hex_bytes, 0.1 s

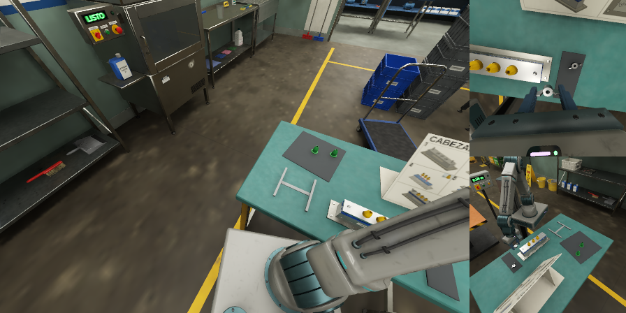R 641 545 118, 0 100 1, 96 0 -27, 43. Base. Camera 688, 0 78 63, 100 0 0

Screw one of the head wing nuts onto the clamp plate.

8517B380A800801719B5B800800800
